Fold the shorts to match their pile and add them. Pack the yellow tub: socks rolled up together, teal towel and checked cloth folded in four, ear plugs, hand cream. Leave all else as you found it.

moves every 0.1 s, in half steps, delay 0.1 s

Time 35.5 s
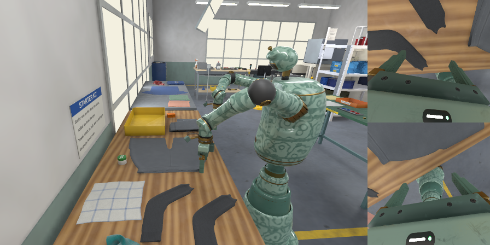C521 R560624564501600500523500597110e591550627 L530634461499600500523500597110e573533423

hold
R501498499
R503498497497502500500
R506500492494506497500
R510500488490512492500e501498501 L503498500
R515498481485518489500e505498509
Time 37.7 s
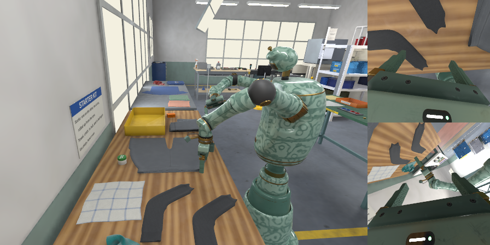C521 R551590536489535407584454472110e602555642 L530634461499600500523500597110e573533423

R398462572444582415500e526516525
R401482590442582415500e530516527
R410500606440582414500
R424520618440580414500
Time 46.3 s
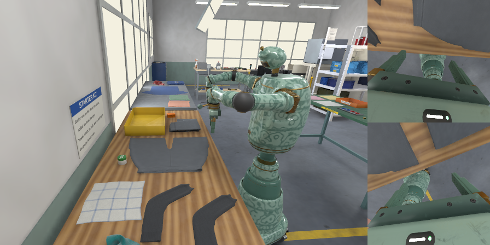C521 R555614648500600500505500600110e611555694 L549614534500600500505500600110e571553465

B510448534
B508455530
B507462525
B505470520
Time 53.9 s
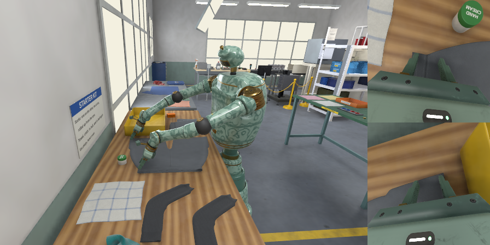C521 R403671606447585495491500600050e491591635 L440671510450587496491500600050e531595494

R500516500 L501514501499500501500
R501514499 L500514500
R500512500 L500512500
R500508500 L500506500
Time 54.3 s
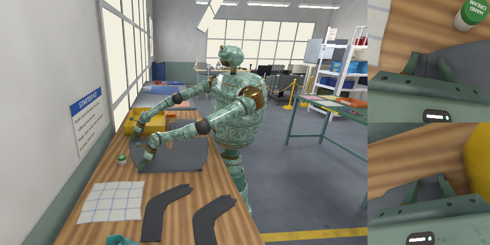C521 R403674606447585495491500600050e492594632 L440674510450587495491500600050e531597497

R500504500 L501504499
R500504500 L501506499
R500506500
R500506500
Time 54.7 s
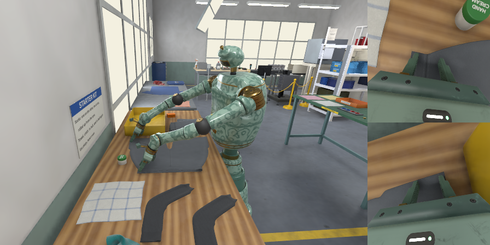C521 R403675606447585495491500600050e493595629 L439675510450586495491500600050e531597498

R500506500
hold
hold
L500506500
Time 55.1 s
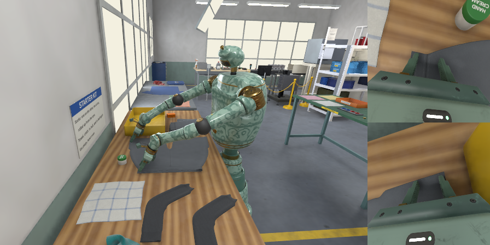C521 R403676606447585495491500600050e493596628 L440675510450586495491500600050e531597498

hold
hold
hold
R501504499500500500495 L501506501501500499495
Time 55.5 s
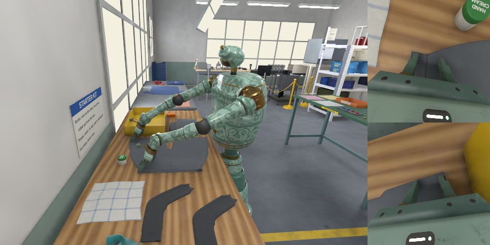C521 R403676606447585495491500600050e493596628 L440675511450586495491500600050e531598499

hold
R502506496499500499495 L500504503500500500494
L501504504
R503504494499500499494 L500506506501500499495
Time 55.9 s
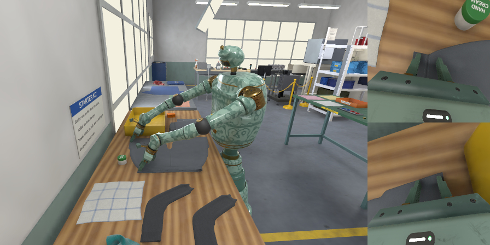C521 R403676606447585495491500600040e493596628 L439675511450586495491501600040e531598499

R502504493 L500506506
R500506494500500500495 L501504507501500499495
hold
R503504494499500499495 L500506506500500500494
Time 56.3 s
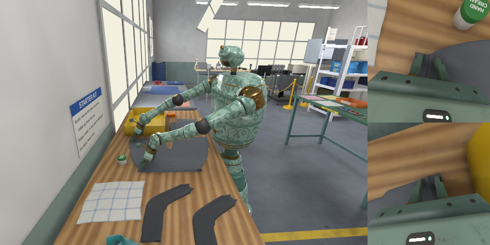C521 R403676605447585496491499600030e493596627 L439675512450587495491500600031e531598499

R503504494 L501506507
R503506494500500500495 L501504507501500499495
R502506493 L501506507
R502504493499500499495 L501506507500500500494
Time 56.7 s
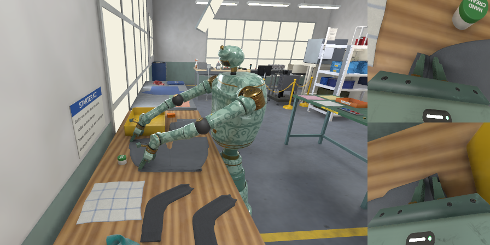C521 R403676604447585496491499600020e493596627 L439675512450587495491500600021e531598500

L501504507
R502506496499500499494 L500504506501500499495
R502506493 L500506506
R503504494500500500497 L500506506501500499497
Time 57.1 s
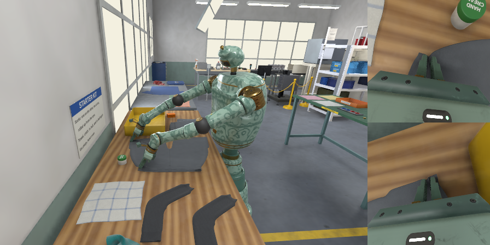C521 R403676603447585495491500600011e493596626 L439675514450586495491500600011e531598501

R503504494 L501504507
R502506496
R500506494 L501506504
L500506506
